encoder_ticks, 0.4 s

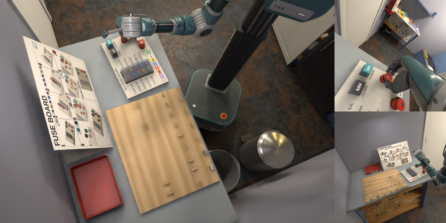R joints 0 11 52 102 -33 -107 78, 193 -563 60, -1 -1 -100, -78 -62 1, 20, tips 15 30 124, 24 65 125, 6 66 125, -10 43 56, -22 41 51. Torso joints 872. Base. Camera 796 -244 1045, -32 -2 -95, -31 95 8
2050,2170,2643,3212,1672,831,2935,20,15,30,124,24,65,125,6,66,125,-10,43,56,-22,41,51,872,0,0,2048

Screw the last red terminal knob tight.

2057,2173,2645,3204,1665,823,2942,22,15,29,124,24,67,125,6,67,125,-11,42,56,-21,40,52,872,0,0,2048
